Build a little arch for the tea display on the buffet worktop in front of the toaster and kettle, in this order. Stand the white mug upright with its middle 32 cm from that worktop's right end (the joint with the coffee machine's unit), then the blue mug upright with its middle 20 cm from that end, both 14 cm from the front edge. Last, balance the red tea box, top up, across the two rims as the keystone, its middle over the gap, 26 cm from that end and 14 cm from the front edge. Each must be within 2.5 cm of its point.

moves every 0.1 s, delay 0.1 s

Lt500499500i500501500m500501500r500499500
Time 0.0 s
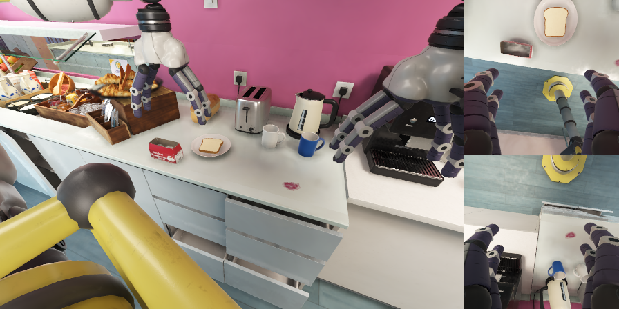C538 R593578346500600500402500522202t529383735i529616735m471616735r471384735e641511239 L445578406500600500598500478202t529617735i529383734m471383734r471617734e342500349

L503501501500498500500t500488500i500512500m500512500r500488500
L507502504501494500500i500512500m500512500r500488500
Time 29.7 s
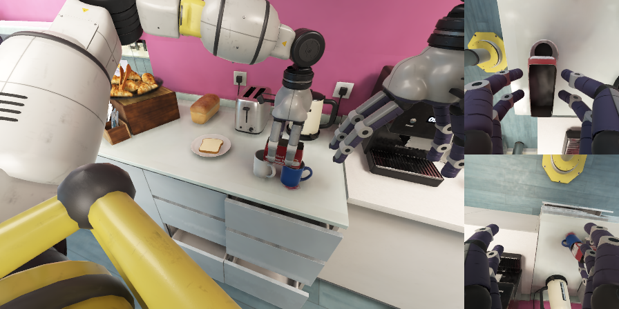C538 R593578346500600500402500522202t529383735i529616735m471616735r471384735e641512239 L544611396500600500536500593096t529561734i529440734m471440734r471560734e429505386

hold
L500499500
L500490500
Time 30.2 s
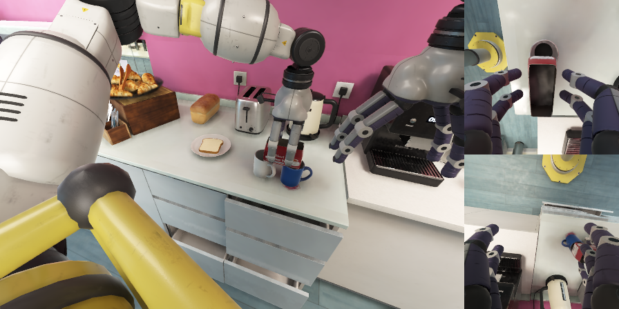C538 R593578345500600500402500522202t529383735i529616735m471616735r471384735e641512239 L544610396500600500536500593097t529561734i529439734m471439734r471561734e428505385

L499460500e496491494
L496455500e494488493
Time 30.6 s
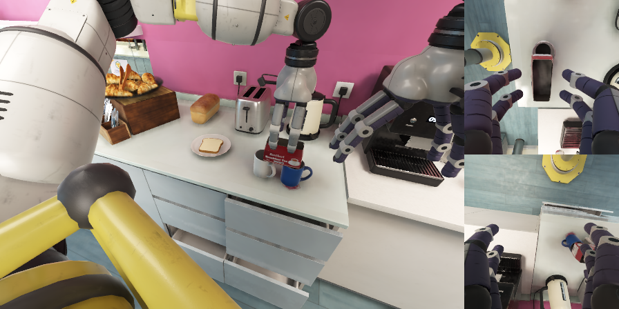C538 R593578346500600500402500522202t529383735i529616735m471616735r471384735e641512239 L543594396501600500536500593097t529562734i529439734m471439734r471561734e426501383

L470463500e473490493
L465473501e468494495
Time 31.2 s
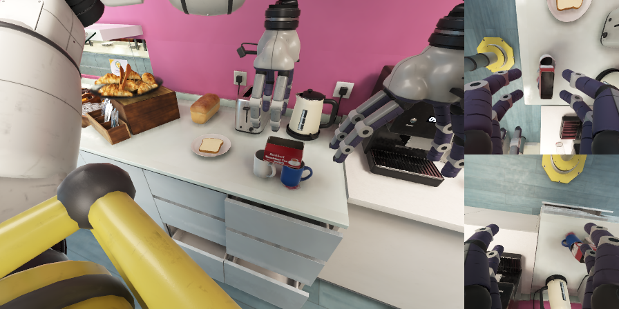C538 R593578345500600500402500522202t529383735i529616735m471616735r471384735e641512239 L525575396501600500536499593097t529562734i529439734m471439734r471561734e406496379

L495499500
hold
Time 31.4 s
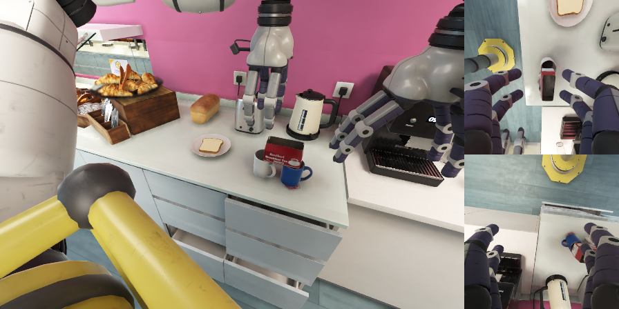C538 R593578346500600500402500522202t529383735i529616735m471616735r471384735e642512239 L523574396501600500536499593097t529562734i529439734m471439734r471561734e405497379

hold
hold
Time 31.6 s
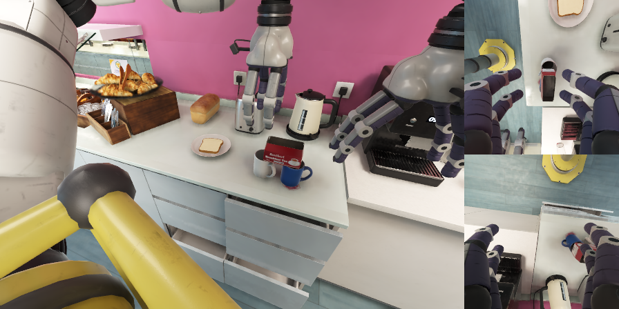C538 R593578346500600500402500522202t529383735i529616735m471616735r471384735e641511239 L523574396501600500536500593097t529562734i529439734m471439734r471561734e405496379

hold
hold
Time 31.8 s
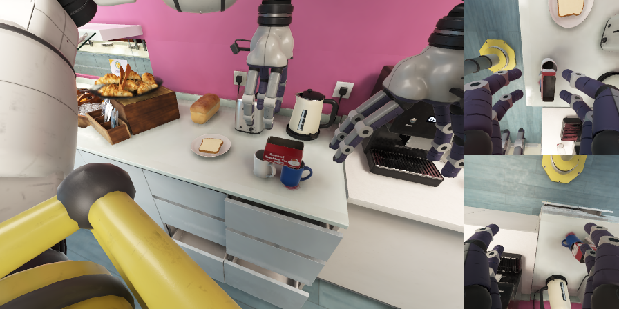C538 R593578346500600500402500522202t529383735i529616735m471616735r471384735e641512239 L523574396500600500536500593097t529562734i529439734m471439734r471561734e406496379

hold
hold
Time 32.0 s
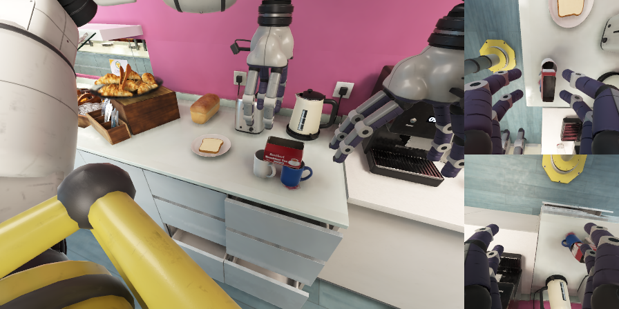C538 R593578346500600500402500522202t529383735i529616735m471616735r471384735e641512239 L523574396500600500536500593097t529562734i529439734m471439734r471561734e406496379

hold
hold
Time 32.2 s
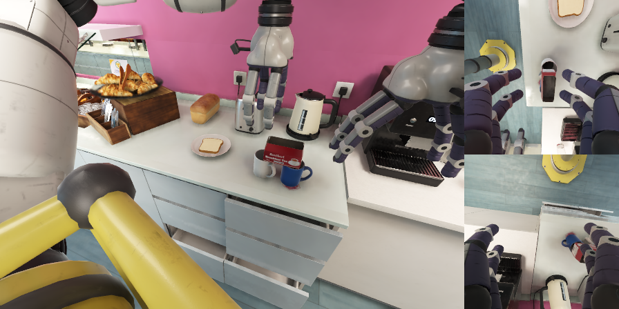C538 R593578346500600500402500522202t529383735i529616735m471616735r471384735e641512239 L523574396500600500536500593097t529562734i529439734m471439734r471561734e406496379

hold
hold
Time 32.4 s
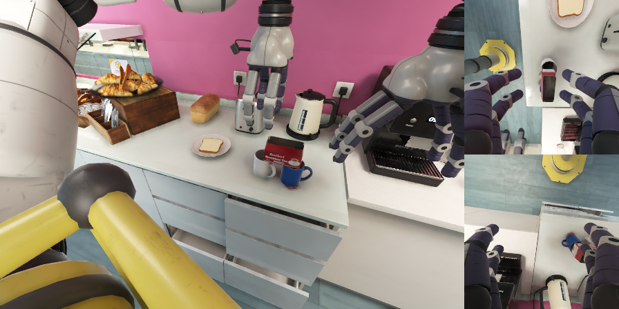C538 R593578346500600500402500522202t529383735i529616735m471616735r471384735e641512239 L523574396500600500536500593097t529562734i529439734m471439734r471561734e406496379

hold
hold
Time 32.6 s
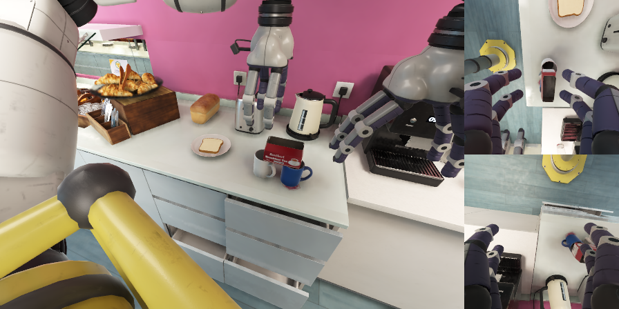C538 R593578346500600500402500522202t529383735i529616735m471616735r471384735e641512239 L523574396500600500536500593097t529562734i529439734m471439734r471561734e406496379

done
